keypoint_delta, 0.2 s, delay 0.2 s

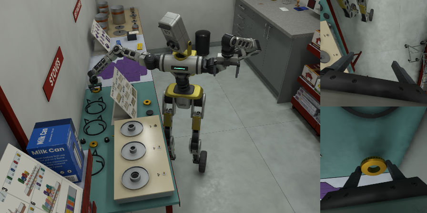R -626 1233 1877, -12 93 35, -95 0 -31, 71. L 323 794 1299, 0 100 0, 97 0 -25, 110. Base. Camera 1285, -4 61 79, 100 6 0

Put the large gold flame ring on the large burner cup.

R525454415478501502504500491 L500500499 B500500500
